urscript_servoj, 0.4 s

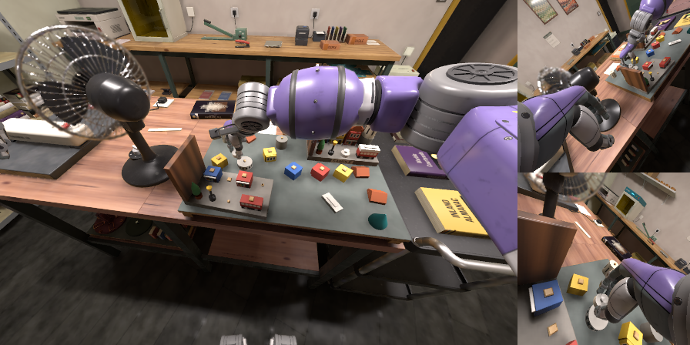R joints 111 18 -100 95 55 -59 65, 542 69 110, 3 1 -100, 91 42 3, 20, tips 15 27 124, 25 62 125, 6 63 125, -10 40 61. L joints 116 106 -70 112 112 -80 -20, 331 431 283, 0 0 -100, -87 49 0, 29, tips 15 -24 124, 24 -68 125, 6 -70 125, -10 -40 66. Torso joints 478. Base. Head 0 49. Camera 140 0 466, 66 0 -75, 0 -100 0
servoj([1.9386, 0.3101, -1.7416, 1.6508, 0.9616, -1.0375, 1.1285]) # right
rq_move(201) # right
set_thumb([0.015, 0.027, 0.124]) # right
set_index([0.025, 0.062, 0.125]) # right
set_middle([0.006, 0.063, 0.125]) # right
set_ring([-0.010, 0.040, 0.061]) # right
servoj([2.0305, 1.8536, -1.2142, 1.9564, 1.9513, -1.4019, -0.3456]) # left
rq_move(177) # left
set_thumb([0.015, -0.024, 0.124]) # left
set_index([0.024, -0.068, 0.125]) # left
set_middle([0.006, -0.070, 0.125]) # left
set_ring([-0.010, -0.040, 0.066]) # left
set_torso([0.478])
set_base([0.000, 0.000, 0.0000])
set_head([-0.0015, 0.8487])

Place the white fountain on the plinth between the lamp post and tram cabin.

servoj([1.9848, 0.3140, -1.7438, 2.0266, 0.8701, -1.3087, 1.5094]) # right
rq_move(241) # right
set_thumb([0.017, 0.048, 0.117]) # right
set_index([0.022, 0.050, 0.122]) # right
set_middle([0.006, 0.054, 0.121]) # right
set_ring([-0.010, 0.041, 0.057]) # right
servoj([2.0336, 1.8529, -1.2081, 1.9558, 1.9523, -1.4068, -0.3436]) # left
set_index([0.024, -0.069, 0.125]) # left
set_torso([0.477])
